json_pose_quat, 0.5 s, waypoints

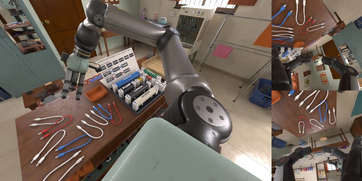R 543 -147 1180, 20 58 -79, -91 41 7, 24, tips 0 -22 129, 23 101 131, 0 20 131, -23 101 131. L 593 184 1168, 58 -45 -67, 78 54 31, 24, tips 0 22 129, 23 -102 129, 0 -20 130, -23 -102 129. Base. Head -52 45. Camera 107 -67 1482, 43 -55 -71, -79 -62 0
{"right": {"position": [0.543, -0.147, 1.180], "rotation": [0.253, -0.502, 0.802, 0.203], "gripper": 0.024, "thumb": [0.000, -0.022, 0.129], "index": [0.023, 0.101, 0.131], "middle": [0.000, 0.020, 0.131], "ring": [-0.023, 0.101, 0.131]}, "left": {"position": [0.593, 0.184, 1.168], "rotation": [0.401, 0.477, 0.781, -0.045], "gripper": 0.024, "thumb": [0.000, 0.022, 0.129], "index": [0.023, -0.102, 0.129], "middle": [0.000, -0.020, 0.130], "ring": [-0.023, -0.102, 0.129]}, "base": [0.000, 0.000, 0.000], "head": [-0.903, 0.788]}

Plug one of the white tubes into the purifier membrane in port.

{"right": {"position": [0.541, -0.145, 1.180], "index": [0.023, 0.103, 0.129], "middle": [0.000, 0.019, 0.130], "ring": [-0.023, 0.103, 0.129]}, "left": {"position": [0.592, 0.185, 1.168], "rotation": [0.402, 0.477, 0.780, -0.046]}, "base": [0.002, -0.087, -0.085]}
